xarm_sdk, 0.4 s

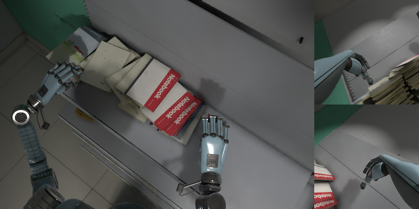R 533 -40 273, 56 38 -74, 62 40 68, 40, tips 16 61 128, 25 117 128, 6 117 127, -11 118 122, -27 120 106. L 415 481 188, 76 -15 -63, -63 10 -77, 41, tips 16 -60 128, 25 -118 127, 7 -118 127, -11 -119 122, -28 -122 106. Camera 200 -104 1192, 30 25 -92, 63 -78 0
right.set_servo_cartesian([533.3, -40.1, 273.3, 137.5, -0.8, 123.3])
right.set_gripper_position(312)
right.move_thumb(16.0, 61.0, 127.7)
right.move_index(24.8, 117.1, 127.8)
right.move_middle(6.4, 117.2, 127.2)
right.move_ring(-11.2, 118.4, 122.4)
right.move_little(-27.3, 120.4, 106.2)
left.set_servo_cartesian([415.4, 480.5, 188.1, -129.3, -1.0, -100.1])
left.set_gripper_position(324)
left.move_thumb(16.3, -60.4, 127.6)
left.move_index(24.8, -118.0, 127.4)
left.move_middle(6.8, -118.1, 127.3)
left.move_ring(-11.2, -119.4, 122.4)
left.move_little(-27.7, -122.2, 106.4)

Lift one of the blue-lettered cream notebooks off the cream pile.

right.set_servo_cartesian([506.3, -57.4, 246.0, 123.1, -3.4, 122.7])
right.set_gripper_position(317)
right.move_thumb(16.1, 60.4, 127.7)
right.move_index(24.8, 117.4, 127.8)
right.move_middle(6.4, 117.2, 127.7)
right.move_ring(-11.3, 118.2, 122.4)
right.move_little(-27.3, 120.3, 106.2)
left.set_servo_cartesian([414.1, 491.9, 161.9, -115.5, 0.0, -102.7])
left.set_gripper_position(335)
left.move_thumb(16.3, -59.4, 127.6)
left.move_index(24.8, -119.1, 127.3)
left.move_middle(6.3, -119.0, 127.3)
left.move_ring(-11.3, -119.2, 122.4)
left.move_little(-27.6, -122.3, 106.4)
